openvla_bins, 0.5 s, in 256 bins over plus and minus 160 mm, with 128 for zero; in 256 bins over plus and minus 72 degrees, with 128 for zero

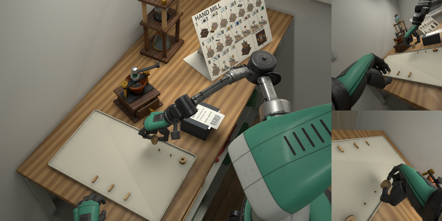R -41 106 1300, -1 62 78, -99 -14 10, 14, tips 17 26 107, 18 66 108, 6 44 64, -10 41 57, -22 41 52. L -194 298 1092, 14 10 99, 21 97 -13, 16, tips 15 -32 124, 21 -62 125, 4 -62 125, -13 -63 122, -28 -65 109. Base. Camera 2004, -1 -63 -78

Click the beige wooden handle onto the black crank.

131 38 136 128 126 125 0 128 128 128 128 128 128 128 129 127 128 128 128 128 129 127 128 128 128 128 128 128 42 128 128 128 128 128 128 128 128 128 128 128 128 128 128 128 128 128 128
